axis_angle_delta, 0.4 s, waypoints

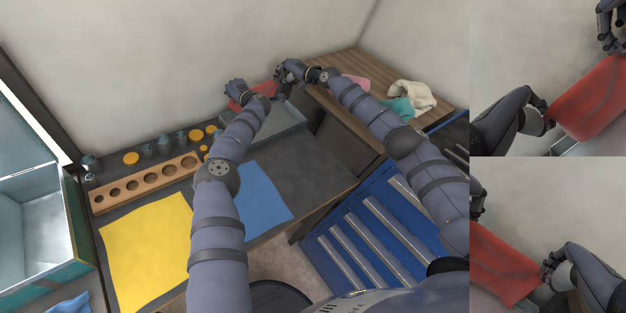R 851 -255 144, 50 17 -85, 81 27 53, 0, tips 17 41 124, 24 54 125, 6 52 125, -10 43 56, -21 42 51. L 813 -57 120, 52 4 -85, -85 -6 -52, 0, tips 15 -34 125, 23 -48 125, 7 -50 126, -10 -43 56, -22 -42 51. Base. Camera 170 213 665, 55 -26 -80, -33 -94 8

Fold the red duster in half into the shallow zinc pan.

right position: -1.5 -0.3 -1.5; rotation: -0.35 0.94 -0.02 1.9; thumb: -0.1 0.5 -0.1; index: -0.1 -0.4 -0.1; middle: 0.0 -0.3 -0.2; ring: 0.0 0.0 0.0; little: 0.0 0.0 0.0
left position: -1.4 -0.3 -1.4; rotation: -0.16 0.99 0.00 1.9; thumb: 0.1 -2.0 -0.7; index: -0.2 0.8 -0.3; middle: -0.2 0.9 -0.5; ring: 0.0 0.0 0.0; little: 0.0 0.0 0.0
base: 0.0 0.0 0.0
